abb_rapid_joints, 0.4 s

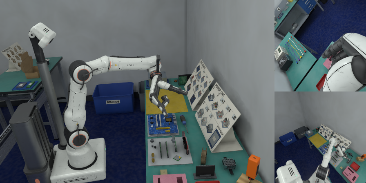R joints -20 9 95 -97 121 165, 585 -84 417, 62 -69 -36, -78 -52 -36, 97, tips 21 -16 175, 22 143 178, 9 62 106, -14 57 95, -30 55 85. Torso joints 530. Base. Camera 321 -1114 1048, 7 89 -46, 99 -13 -9
MoveAbsJ [-20.0,8.7,95.5,-97.1,120.8,164.6], vmax, fine, tool0;
g_MoveTo 97.1;
Set_thumb [21.4,-15.8,175.2];
Set_index [21.7,143.2,177.9];
Set_middle [8.6,62.0,106.1];
Set_ring [-13.9,56.5,94.5];
Set_little [-29.8,54.9,85.1];
Set_torso [530.0];
Set_base [0.0,0.0,0.0];

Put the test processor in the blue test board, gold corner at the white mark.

MoveAbsJ [-19.9,8.7,95.5,-97.1,120.7,164.6], vmax, fine, tool0;
g_MoveTo 97.3;
Set_thumb [21.2,-15.4,175.3];
Set_index [21.6,148.4,175.9];
Set_middle [8.5,61.5,106.6];
Set_ring [-14.0,56.8,94.6];
Set_little [-29.5,54.9,85.1];
Set_base [33.2,80.8,-6.6];
